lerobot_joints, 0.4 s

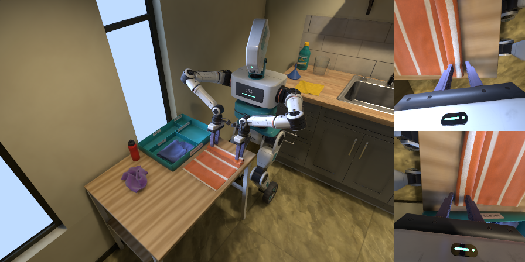R joints 111 25 -126 124 -101 59 9, 386 -107 33, 20 0 -98, 98 0 20, 39. L joints 101 30 -115 122 76 -69 5, 391 99 34, 19 0 -98, -98 0 -19, 39. Torso joints 331. Base. Camera 1356 675 1132, -56 -55 -62, -65 75 -7
{"right_j1.pos": 110.9, "right_j2.pos": 25.4, "right_j3.pos": -126.3, "right_j4.pos": 123.6, "right_j5.pos": -101.1, "right_j6.pos": 58.8, "right_j7.pos": 8.6, "right_grip.pos": 31, "left_j1.pos": 100.7, "left_j2.pos": 29.8, "left_j3.pos": -115.0, "left_j4.pos": 122.0, "left_j5.pos": 75.8, "left_j6.pos": -68.8, "left_j7.pos": 4.8, "left_grip.pos": 31, "t1.pos": 330.8, "forward.pos": 0.0, "left.pos": 0.0, "turn_left.pos": 0.0}

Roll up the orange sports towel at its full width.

{"right_j1.pos": 109.5, "right_j2.pos": 25.0, "right_j3.pos": -127.0, "right_j4.pos": 122.9, "right_j5.pos": -102.8, "right_j6.pos": 58.3, "right_j7.pos": 9.4, "right_grip.pos": 31, "left_j1.pos": 99.3, "left_j2.pos": 29.5, "left_j3.pos": -115.8, "left_j4.pos": 121.5, "left_j5.pos": 73.8, "left_j6.pos": -68.0, "left_j7.pos": 5.3, "left_grip.pos": 31, "t1.pos": 330.8, "forward.pos": 0.0, "left.pos": 0.0, "turn_left.pos": 0.0}
